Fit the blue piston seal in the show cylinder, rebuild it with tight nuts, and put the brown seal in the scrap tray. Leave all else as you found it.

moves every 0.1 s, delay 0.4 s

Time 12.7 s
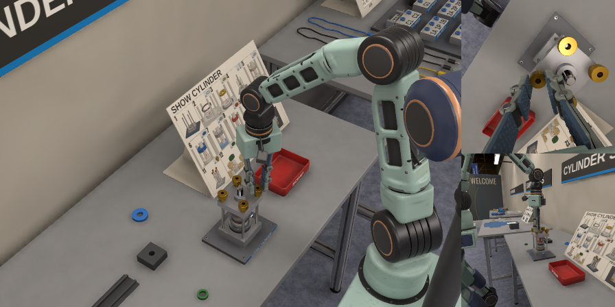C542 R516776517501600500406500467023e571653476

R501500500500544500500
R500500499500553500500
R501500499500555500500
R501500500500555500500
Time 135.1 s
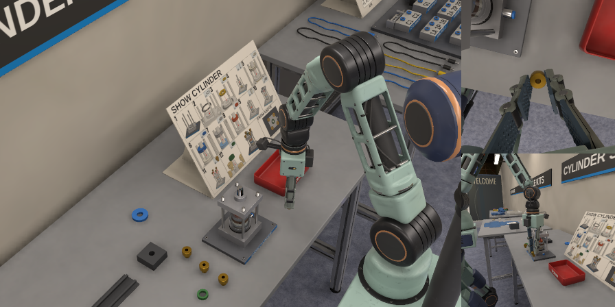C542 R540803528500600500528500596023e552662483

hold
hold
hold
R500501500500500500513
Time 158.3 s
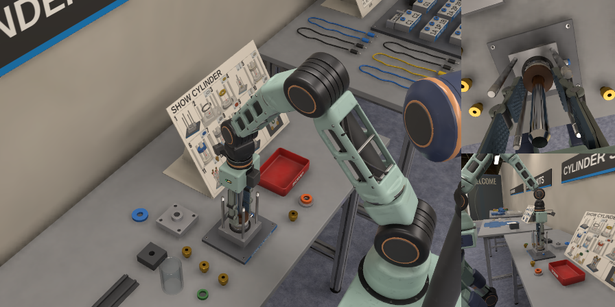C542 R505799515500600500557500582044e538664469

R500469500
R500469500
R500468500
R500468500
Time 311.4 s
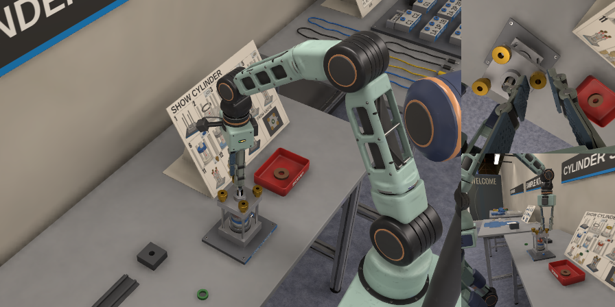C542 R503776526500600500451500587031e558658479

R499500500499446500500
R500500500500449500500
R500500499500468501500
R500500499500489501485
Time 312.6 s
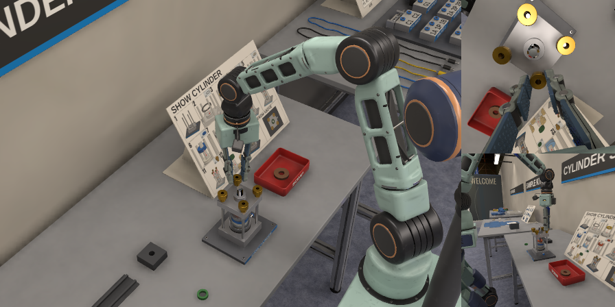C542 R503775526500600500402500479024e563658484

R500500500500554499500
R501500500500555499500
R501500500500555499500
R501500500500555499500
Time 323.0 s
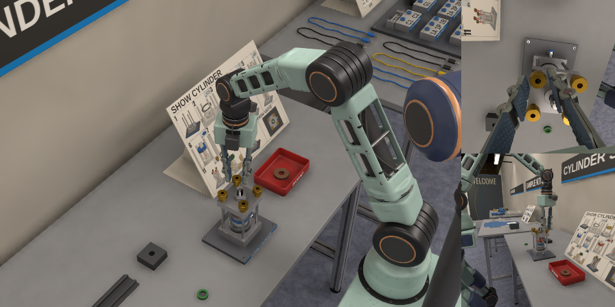C542 R503776526500600500599500490031e548658470

R500500500500446500500
R500500500500445500500
R500500500499445500500e505500505
R500500500499445500500
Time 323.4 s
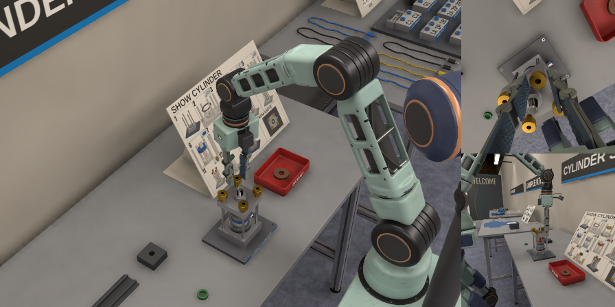C542 R503776526500600500568500573031e553658474

R500500500500446500500
R500500500500446501500
R500500500499446501500
R500500500499445500500
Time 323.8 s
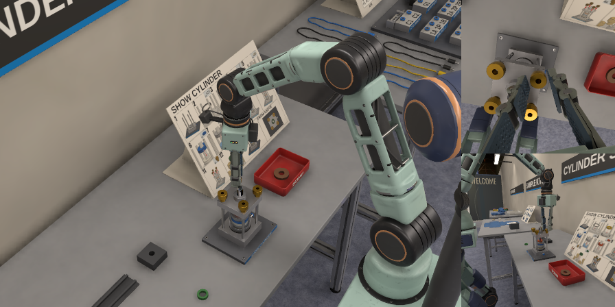C542 R503776526500600500501500600031e555658476

R500500500500445500500
R500500500500445500500
R500500500500445500500
R500500500499449501500
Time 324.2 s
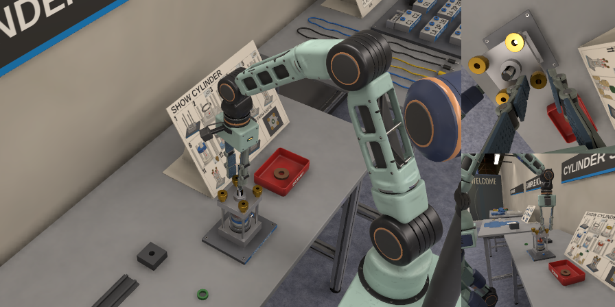C542 R503776526499600500427500569031e559658480

R501500500499469501500
R500500500500489500485
hold
R500500499500504500500
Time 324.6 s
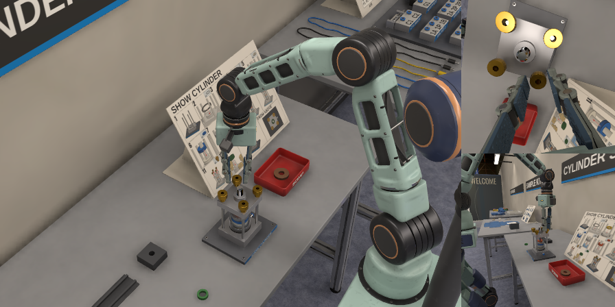C542 R503776526500600500402500483031e563659484

R500500500500524500500
R500500500500544500500
R500500500500553500500
R500500500501556499490
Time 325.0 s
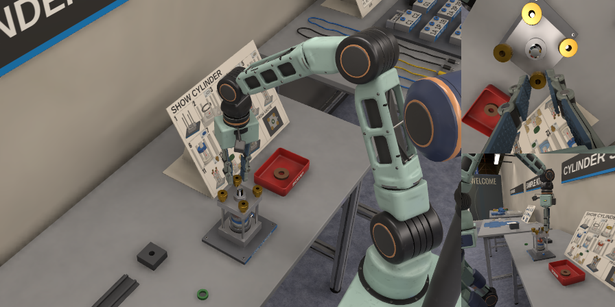C542 R503776526500600500406500465024e563659485

R500500500501556499500
R500500500500554499500
R500500500500554500500
R500500500500556499500
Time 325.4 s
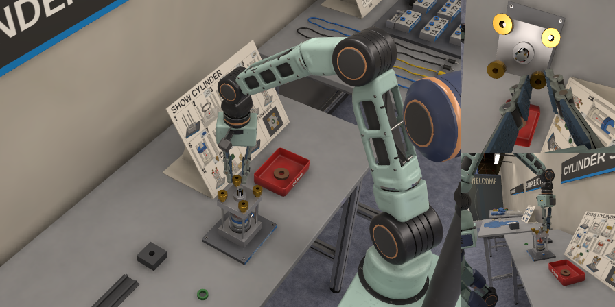C542 R503776526499600500404499529023e560658481

R501500500500555499500
R501500500501555499500
R501500500501555500500
R501500500501555500500
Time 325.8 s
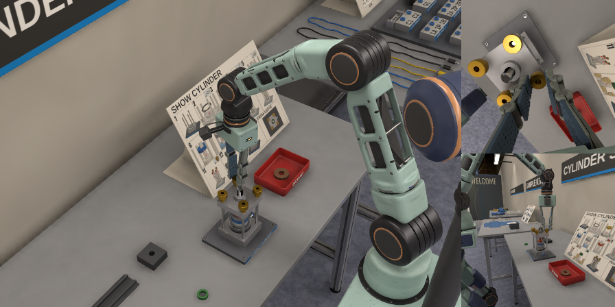C542 R503776526499600500447500585023e557658479

R501500500500555499500
R500500499500555499500
R500500499501555499500
R500500499501554500500
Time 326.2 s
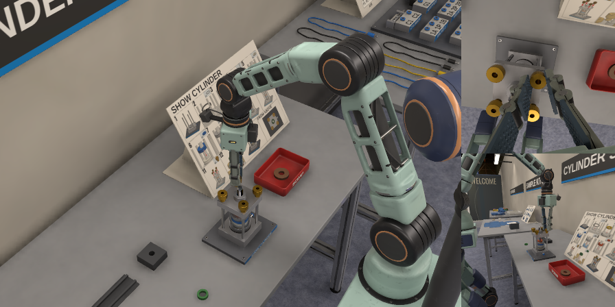C542 R503776527499600500537500593023e553658474

R500500499501555500500
R500500499501554499500
R500500499501554499500
R500500499500555500500
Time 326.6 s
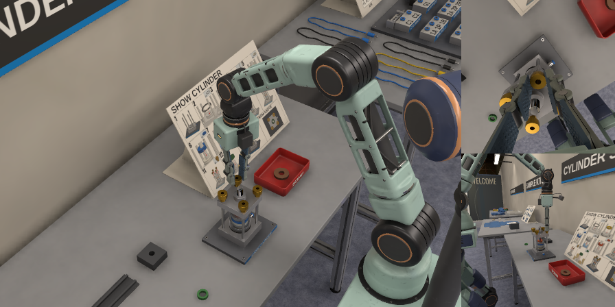C542 R503776527500600500594500534023e550658471

R500500499500555500500
R500500499501555500500
R500500499501554500500
R500500500501555500500
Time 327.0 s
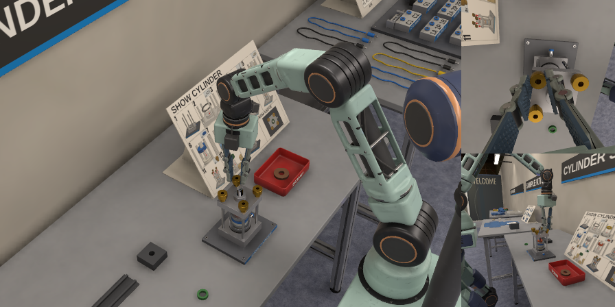C542 R503776527500600500593500463023e547659468

R499500500501554500500
R499500500501550500500
R499499500501532500500
hold
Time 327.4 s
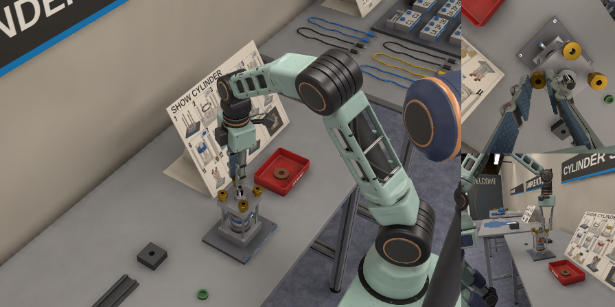C542 R503776526500600500525500403023e541660463

hold
R499499500501500500500
hold
hold
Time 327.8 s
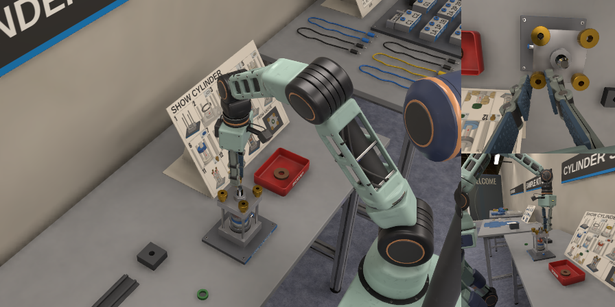C542 R503776526500600499468499405023e538662461

R499499500501499500510
R499499500501496500508
R500500500500477500500
R501501500499456500500
R502501500499446500500
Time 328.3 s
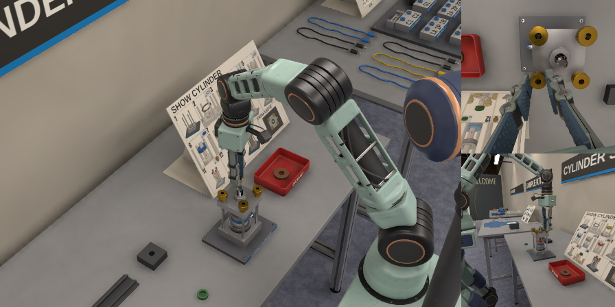C542 R503776526500600500467500406026e538662461

R501500500500445500500
R500500500500445500500
R500500500499445500500
R500500501499445500500
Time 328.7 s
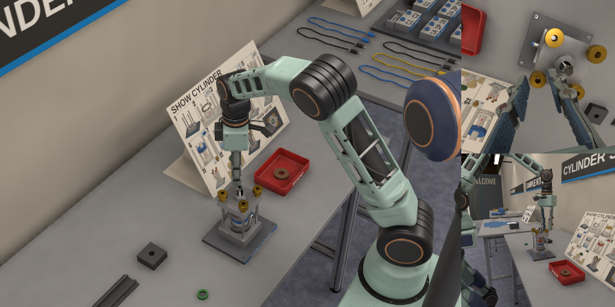C542 R503776526500600500521500402031e542660464

R500500501499445500500
R500500500499444500500
R500500500500445500500
R500500500500446500500
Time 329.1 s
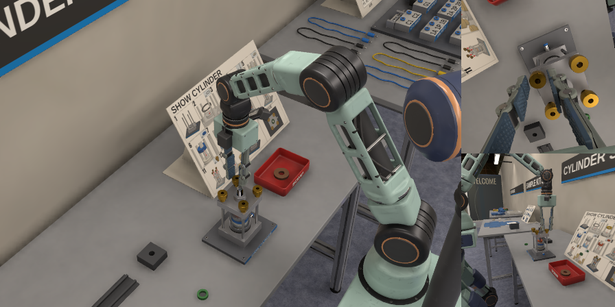C542 R503776526500600500586500449031e546659468

R500500500499446500500
R500500500499445500500
R500500500499445500500
R500500499499445500500
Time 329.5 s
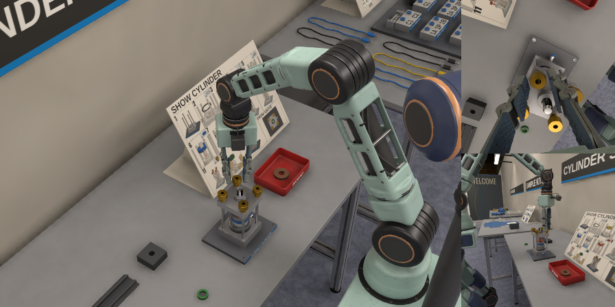C542 R503776526500600501596500530031e550658471

R500500500499446500500
R500500500500446501500
R500500500500445501500
R501500500499445500500
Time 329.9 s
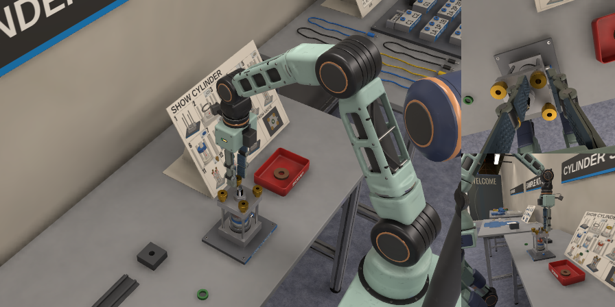C542 R503776526500600500542500591031e554658475

R500500500499446500500
R500500500500446500500
R500500500500445500500
R500500500499446500500
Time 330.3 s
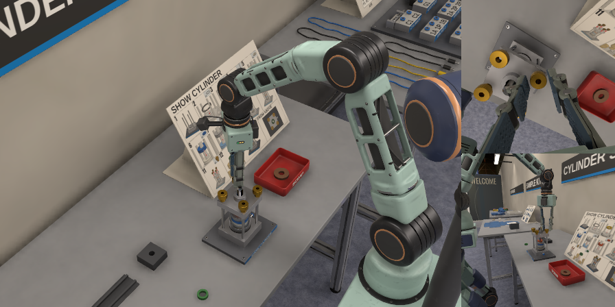C542 R503776526500600500470500596031e556658477

R500500500499449501500
R500500500500469501500
R500500500500489500485
hold
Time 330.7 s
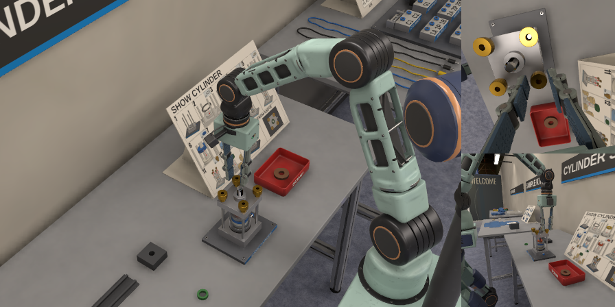C542 R503776526500600500406500533031e560659482

R500500500500504500500
R501500499500524500500
R500500499500544500500
R500500499500554500500
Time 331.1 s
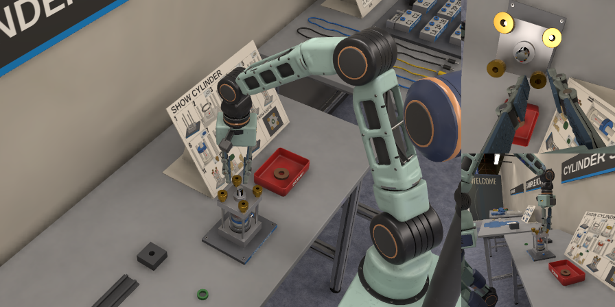C542 R503776526500600500400500505030e562659484

R500500500501556500500
R500500500501556499490
R500500500500554499500
R500500500500555500500
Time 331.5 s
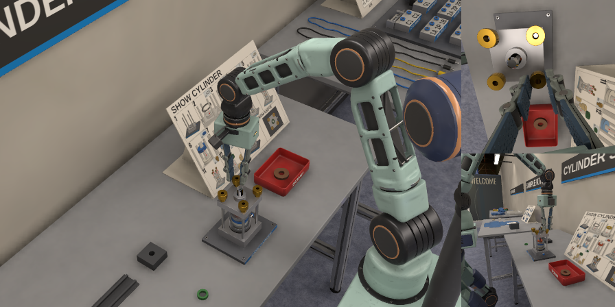C542 R503776526500600500417500556024e560658481

R500500500501555500500
R500500500501556499500
R500500500501555499500
R500500500501554500500
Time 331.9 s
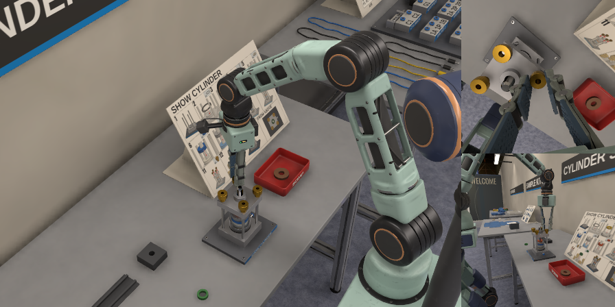C542 R503776526500600500476500597024e557658478

R500500500501555500500
R500500500501555499500
R500500500501555499500
R500500500501555499500
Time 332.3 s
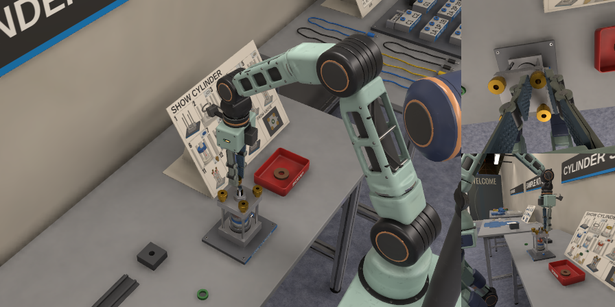C542 R503776526500600500565500576024e553658474

R500500500501555499500
R500500500501554499500
R500500500501555499500
R500500500501555499500
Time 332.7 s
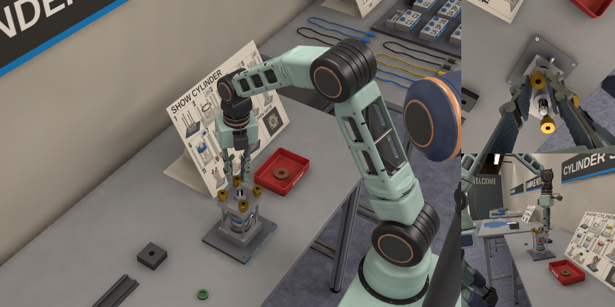C542 R503776526500600500599500514024e550658472

R500500500501556500500
R500500500501555500500
R500500500501556500500
R500499500500555500500
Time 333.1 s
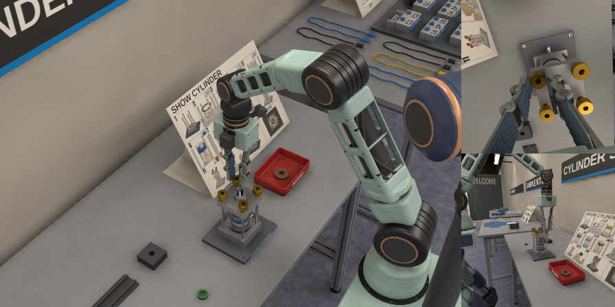C542 R503776526500600500571500429024e545659467

R500499500501552500500
R500499500501534500500
R500500500500513500500
hold
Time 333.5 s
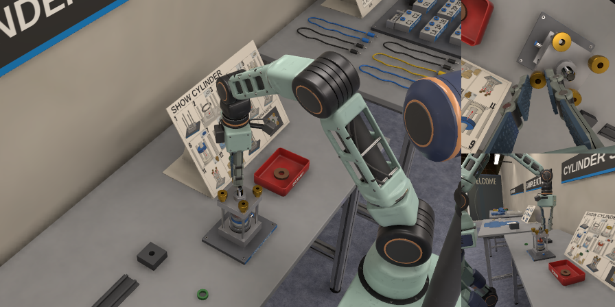C542 R503776526500600500497500400024e540661463

hold
R500500500500500500514
R500498500
R500490500
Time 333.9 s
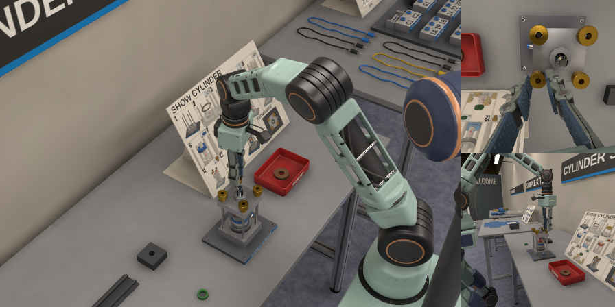C542 R503776526500600500467500405023e539662461

R500480499500498500503
R499474494500485500500
R495474488500471500500
R490485475500460500500
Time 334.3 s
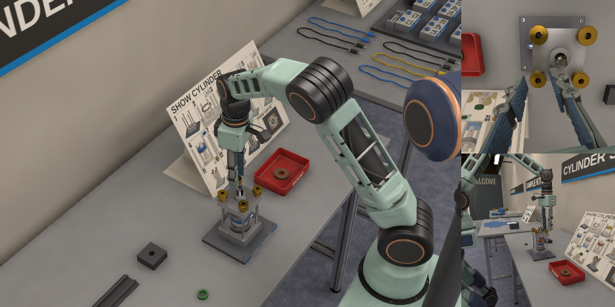C542 R503776526500600499467500405037e539661461

R486496463499452500500
R485504456499449499500
R484509456499449499500
R484517457499449500500
